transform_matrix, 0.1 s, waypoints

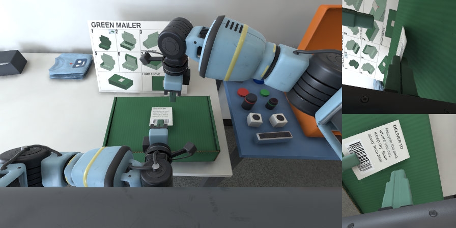R 515 -5 955, 0 3 -100, 100 -8 0, 0. L 439 34 913, 93 2 -36, -36 0 -93, 0. Base. Head 0 54. Camera 145 0 1377, 58 0 -81, 0 -100 0
right matrix: 0.077 0.997 0.002 0.515 0.996 -0.077 0.033 -0.005 0.033 0.000 -0.999 0.955; gripper: 0.000
left matrix: 0.021 -0.362 0.932 0.439 -1.000 -0.001 0.022 0.034 -0.007 -0.932 -0.362 0.913; gripper: 0.000
base: 0.000 0.000 0.000
head: 0.001 0.947

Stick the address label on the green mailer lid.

right matrix: 0.025 1.000 0.010 0.515 1.000 -0.025 0.016 0.015 0.016 0.009 -1.000 0.945
left matrix: 0.021 -0.363 0.932 0.437 -1.000 -0.002 0.022 0.034 -0.006 -0.932 -0.363 0.907
head: 0.001 0.944
